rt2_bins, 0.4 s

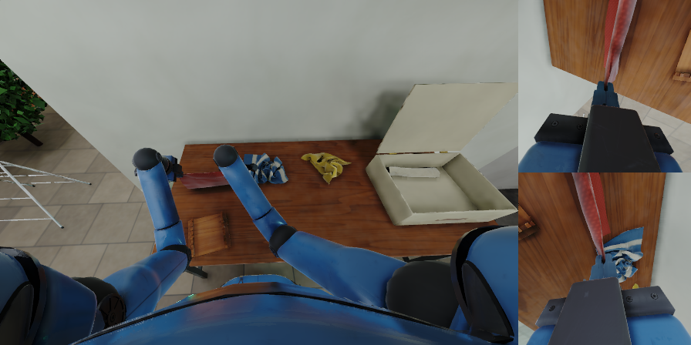R 564 87 194, 41 0 -91, 91 0 41, 5. L 563 329 193, 41 0 -91, -91 0 -41, 4. Base. Camera 104 -3 803, 60 -3 -80, -4 -100 0

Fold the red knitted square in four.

0 123 105 155 128 106 129 244 123 106 155 128 108 129 255 128 128 128
